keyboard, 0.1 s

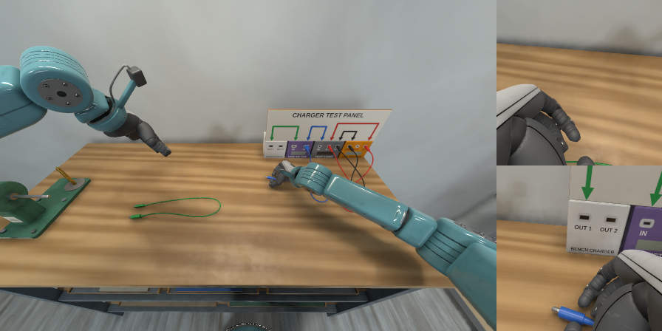R 89 473 431, -55 82 18, 31 0 95, 11, tips 17 28 106, 17 65 108, 7 43 74. L -201 269 331, 58 81 -7, 50 -42 -76, 11, tips 17 -28 107, 18 -65 108, 6 -44 74. Base. Head 0 43. Camera 472, 0 68 73, 100 0 0

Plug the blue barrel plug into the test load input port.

-
